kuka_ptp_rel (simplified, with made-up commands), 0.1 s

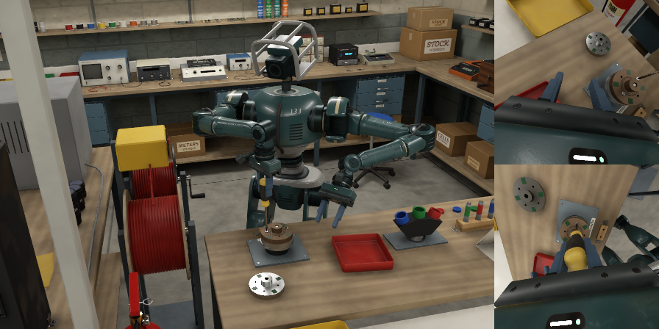R joints 101 2 -87 67 -82 97 -78, 492 46 246, 0 0 -100, -58 -82 0, 29. L joints 88 74 -98 127 -129 48 48, 487 250 159, 67 -23 -71, -32 -95 0, 50. Torso joints 459. Base. Camera 1789 441 962, -86 -30 -42, -32 95 -3

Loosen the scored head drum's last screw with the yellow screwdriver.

R: PTP_REL {A1 -0.28, A2 -0.14, A3 0.43, A4 -0.20, A5 -0.46, A6 0.26, A7 -12.52}
R: GRIP(0.0)
